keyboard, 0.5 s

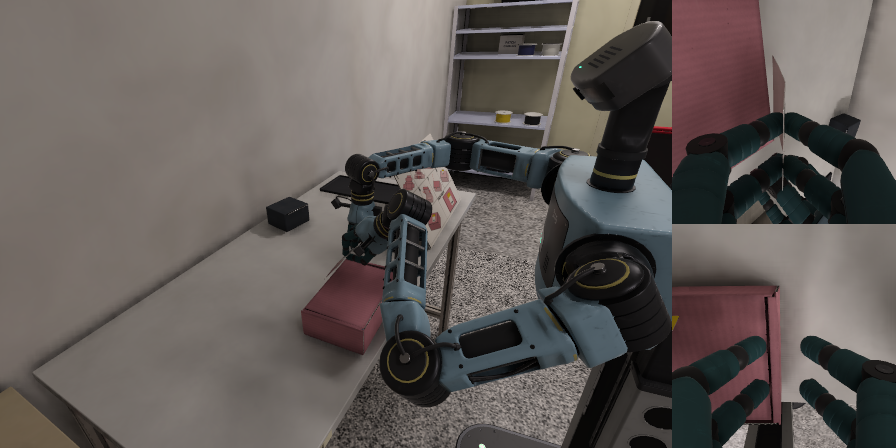R 49 552 889, 0 100 0, 46 0 89, 23, tips 19 -20 132, 19 19 131, -19 20 131, -19 -19 131. L 17 494 772, -51 71 49, -61 -70 38, 0, tips 19 5 130, 19 -5 130, -19 -6 130, -19 5 130. Base. Camera 1501, -2 48 88, 100 5 0

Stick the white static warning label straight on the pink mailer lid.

L> w1
